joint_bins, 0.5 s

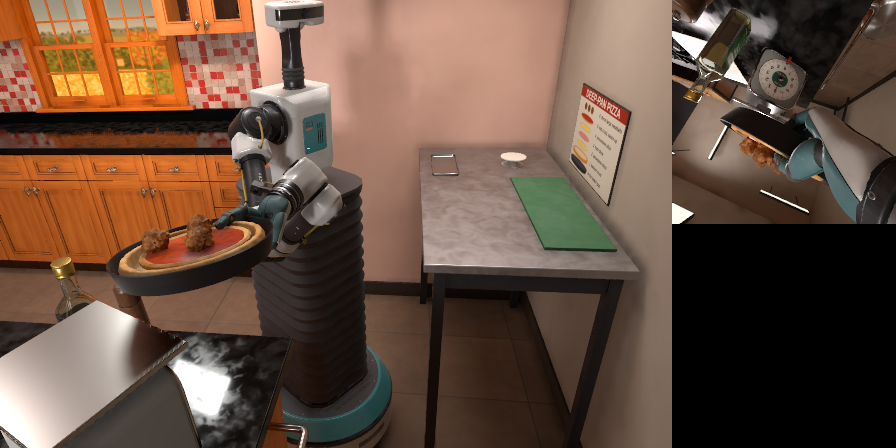R joints 37 23 98 -48 -89 -124, 463 -549 377, 15 -90 41, 26 -37 -89, 29, tips 16 36 121, 21 79 125, 4 79 125, -13 78 121, -28 73 109. Torso joints 400. Base. Camera 1110 -868 740, -66 59 -46, 68 73 -5

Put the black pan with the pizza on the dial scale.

128 127 130 127 127 127 37 128 128 128 128 128 128 128 128 128 128 128 128 128 128 128 128 140 115 117
